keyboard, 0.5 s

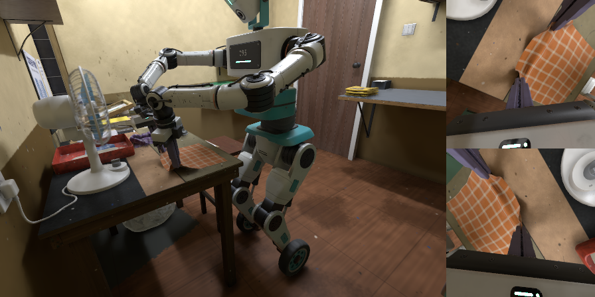R -292 345 867, 20 98 -8, -97 21 14, 3. L -196 344 716, 2 98 22, 28 -21 93, 2. Base. Camera 1134, -2 38 93, 100 6 0

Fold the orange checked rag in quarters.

R> d13 r27 w10 k8 q10 l2 L> d15 r28 w7 i5 e10 j7
